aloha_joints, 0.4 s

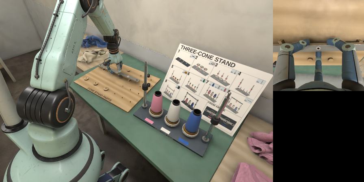R joints -19 33 97 -7 37 -33, 486 173 814, 6 0 -100, 54 84 3, 43, tips 0 -36 147, 32 16 147, -15 8 148. Torso joints 210. Base. Camera -157 -409 1397, 62 42 -66, 55 -84 -1
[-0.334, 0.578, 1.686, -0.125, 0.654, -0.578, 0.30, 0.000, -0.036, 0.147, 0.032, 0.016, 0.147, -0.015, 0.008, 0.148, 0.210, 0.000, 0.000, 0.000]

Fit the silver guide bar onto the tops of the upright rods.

[-0.334, 0.574, 1.687, -0.124, 0.658, -0.588, 0.20, 0.000, -0.034, 0.147, 0.029, 0.018, 0.147, -0.003, 0.002, 0.142, 0.210, 0.000, 0.000, 0.000]
